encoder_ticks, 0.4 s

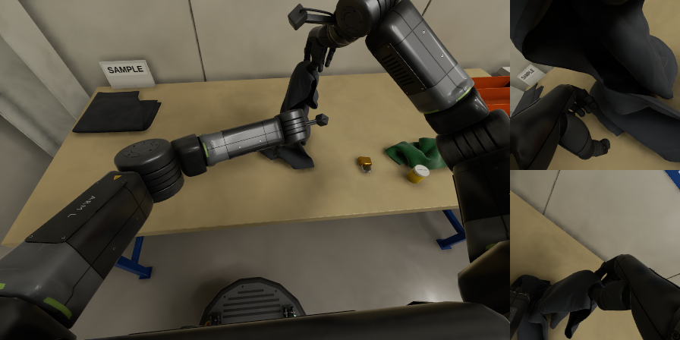R joints 77 37 -51 96 46 -90 42, 591 -199 299, 13 0 -99, 99 1 13, 0, tips 21 52 120, 20 69 124, 3 54 126, -13 57 121, -27 59 110. L joints 72 -7 -85 67 27 -88 89, 552 -104 73, 8 3 -100, -96 -26 -9, 56, tips 15 -12 124, 21 -83 125, 4 -83 125, -12 -83 122, -28 -85 109. Torso joints 304. Base. Head -5 52. Camera 84 -9 585, 58 -5 -81, -9 -100 0
2926,2467,1473,3144,2574,1025,2530,0,21,52,120,20,69,124,3,54,126,-13,57,121,-27,59,110,2863,1968,1083,2805,2350,1046,3066,56,15,-12,124,21,-83,125,4,-83,125,-12,-83,122,-28,-85,109,304,0,0,2048,1992,2640

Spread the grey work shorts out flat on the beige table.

2926,2467,1474,3144,2574,1025,2531,0,20,74,107,20,56,121,5,42,120,-13,57,121,-27,59,110,2838,1958,1068,2774,2326,1077,3076,56,15,-12,124,21,-83,125,4,-83,125,-12,-83,122,-27,-85,109,304,0,0,2048,1993,2639
